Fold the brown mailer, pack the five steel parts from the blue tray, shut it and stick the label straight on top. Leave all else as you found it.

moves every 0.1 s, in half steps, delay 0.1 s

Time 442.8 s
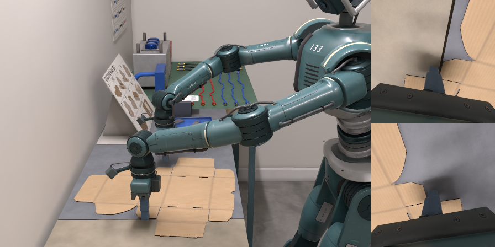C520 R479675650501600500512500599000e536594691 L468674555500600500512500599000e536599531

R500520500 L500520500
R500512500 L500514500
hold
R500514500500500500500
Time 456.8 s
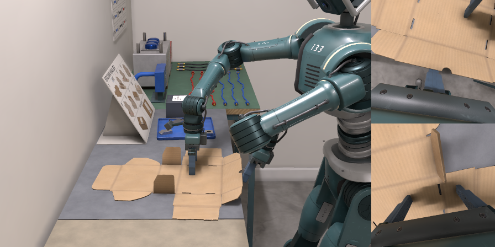C520 R503677643499600500508500600106e538592701 L540671611459591503507500600000e535605540

L437468504517508492500
L432478505524510490500
L430488504531512487500
L429502505533512486500
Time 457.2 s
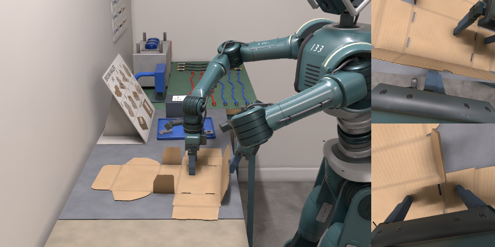C520 R503677643499600500508500600105e538592701 L531666612464592515512488599000e537600531

L435514504529510488500
L451518501518506491500
L467516499506502494500
L474518499499498497500
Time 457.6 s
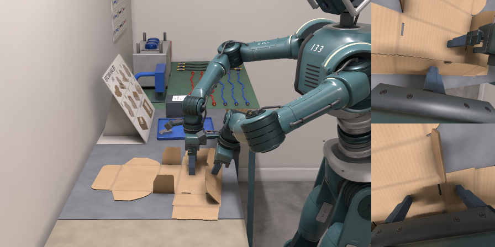C520 R503677643499600500508500600105e538592701 L519668612476590537517467593000e541599521

L476522500499498497500
L476528500
L476534500499500497500
L481536499
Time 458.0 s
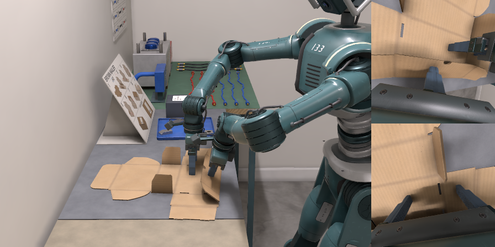C520 R503677643498600500507500600105e538592701 L517669613477590537516466593000e541599521

L487536498497498498500
L488536499
L489538498
hold
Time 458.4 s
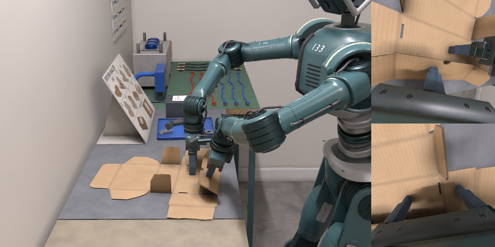C520 R503677643498600501507500600106e538592701 L515670613477590537516466593000e541599522

hold
hold
hold
hold
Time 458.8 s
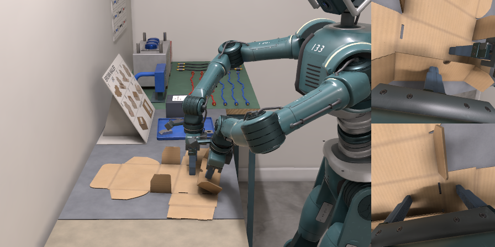C520 R503677643499600501507500600106e538592701 L515671613477590537516466593000e541600522

hold
hold
hold
hold
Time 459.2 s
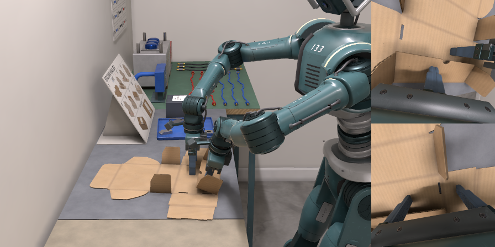C520 R503677643499600501507500600106e538592701 L514672613477590537516466593000e541600522

hold
hold
hold
hold
hold
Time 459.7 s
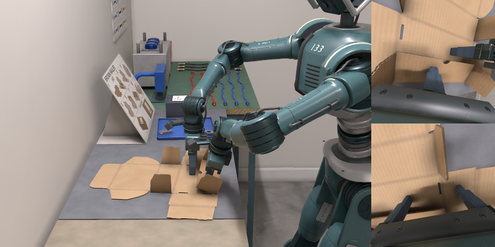C520 R503677643499600501507500600106e538592701 L514672613477590537516466593000e541600522

hold
hold
hold
hold
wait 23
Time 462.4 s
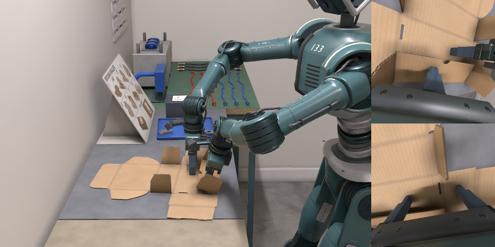C520 R503677643499600501507500600106e538592701 L514672613477590537516466593000e541600522

L501514498496500495500
L514488497488498489500
L532456495478496485500
L552436487471494483500
L563432475467494485500
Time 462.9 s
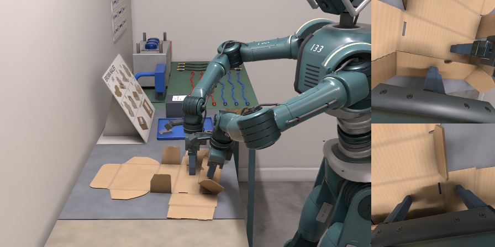C520 R503677643499600501507500600106e538592701 L519666612483595527512475596000e537594526

L561446449472494495500
L552464422478496507500
L548474407483496515500
L543478411484496516500
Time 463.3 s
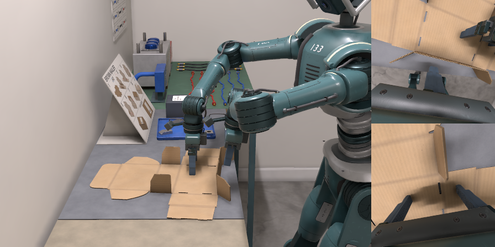C520 R503677643499600501507500600106e538592701 L530656602484598509508492599000e538588523

L525486445491498511500
L509496480
hold
L498502499498500499500
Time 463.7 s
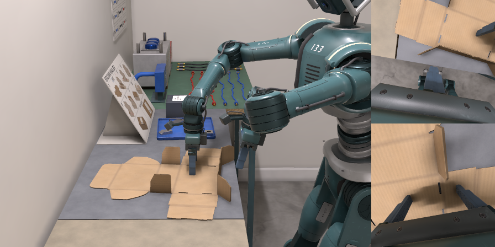C520 R503677643499600501507500600106e538592701 L537653590476597503507499600000e542585515

hold
hold
L487546494500504500500
L477588487500506500500
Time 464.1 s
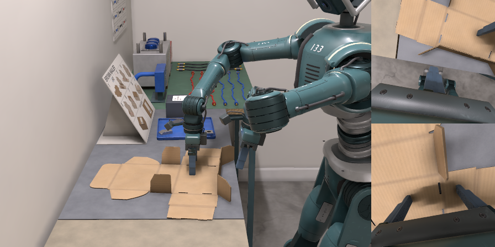C520 R503677643499600500507500600106e538592701 L536654590476597502507499600000e542585515

L473600479498508499500
L467586473500508500500
L456552465
L444520462504502498500
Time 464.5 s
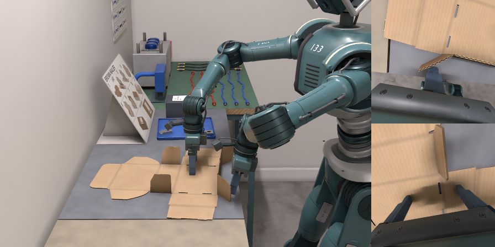C520 R503677643499600501507500600106e538592701 L530673585476597503512500599000e545593513

L434504477514504493500
L427502497526506486500
L431500521532506478500
L439500541529504471500
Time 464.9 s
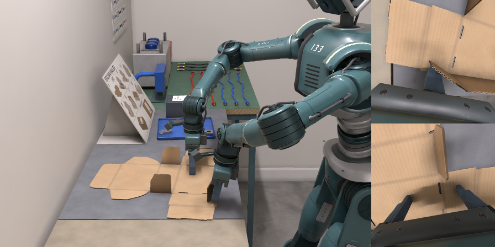C520 R503677643499600501507500600106e538592701 L515674582486597520515482597000e548591508

L458500559517502468500
L479500570504500469500e451506573
L504500573490500479500
L520500567480502491500
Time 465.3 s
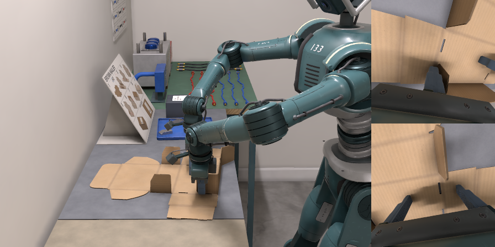C520 R503677643499600501507500600106e538592701 L509674596506597524511475596000e539592521

L531500550476502500500
L530500535476500503500
L519502518484500502500
L503502502497500501500
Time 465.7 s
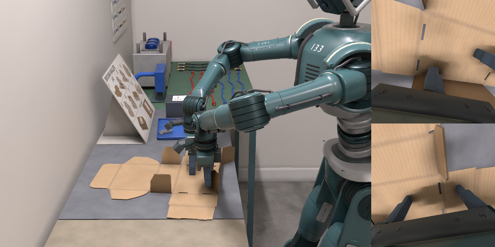C520 R503677643499600501507500600106e538592701 L515673603506599509511490599000e534591532

L478504476516500498500
R503514499498500499497 L461504454529500496500
R501476503498504499500 L465504438529498503500
R499432504498510499483 L479498431521498512500
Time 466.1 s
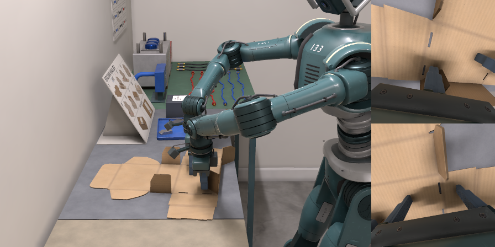C520 R503675643500600500508500600103e538591702 L510674595506597524511475596000e539592521

R507402504 L496468445510500517500
R519404503499504502480 L504436462504500515500
R530428506502502501500 L502412482501500510500
R537450506504502501479 L499408494498500503515e507452486
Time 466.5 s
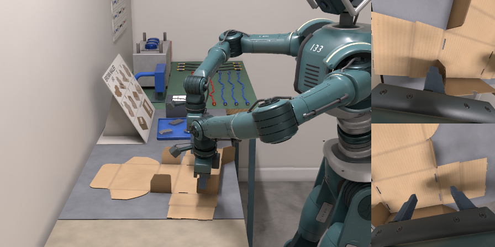C520 R505658644499600500512501599075e540583706 L510665587496596529513472595000e546589510

R547472505506500502500 L489440509491500499500e484464516
R554488505508500503479 L480480523485500497530e465482544
R558498507508500503500 L477500530483500496500e459492557
R558498507509500504479 L474500531482500498528
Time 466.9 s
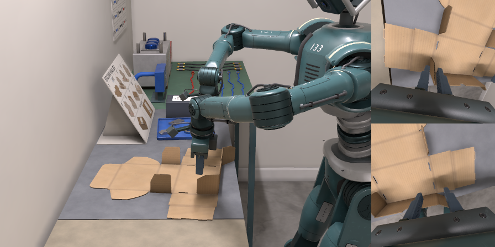C520 R517652645497600505513495599044e542577711 L506654590497598520513480597026e542581515

R562500505511500502500 L477502528482498498500
R560500504509500504479 L477500528482498498525
R557502505506500506500 L478504526484500499500
R554506505502500511480 L479508524487500498522
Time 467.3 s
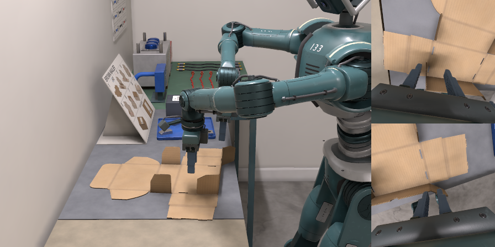C520 R529652646493599511513490599016e542577711 L501654595499600509512491599058e536580525

R549518502493498522500 L482516519489500498500
R544524499483496529500 L487522515491500499521
R528516497485498522500e511512519 L491530511493500500500
L493536507497500501521
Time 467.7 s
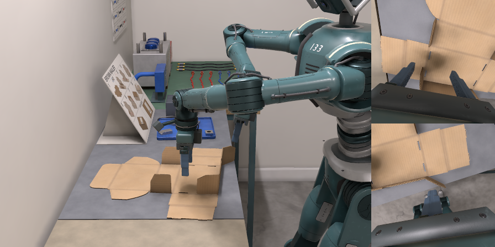C520 R539655647477597504512499599000e544579715 L498658599500600501512499599088e532581535

L496540502
L497538501
L499524502
hold
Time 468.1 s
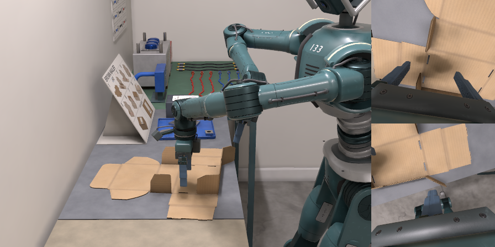C520 R539655647476597503513500599000e545579716 L497666600500600500512500599105e532585538

hold
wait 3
L502498501
hold
hold
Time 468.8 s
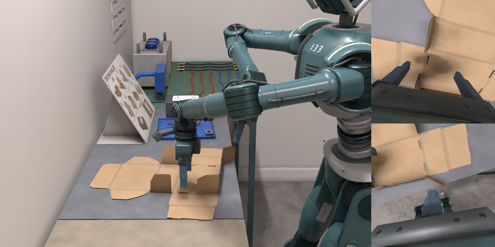C520 R539655647476597503513500599000e545579716 L497666600500600500512500599105e532586538

hold
L501524498
R500508500 L501546498
R500546500 L501546498
R498584503 L500532500
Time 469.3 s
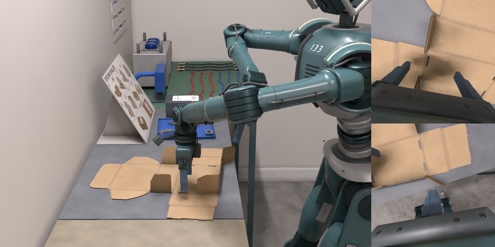C520 R539656647476597503513500599000e545579715 L497671600500600500512499599105e532589539

R494592516 L500524500
R488576528 L500518500
R472542541497498501500 L500514500
R456514548493498500500 L500516500
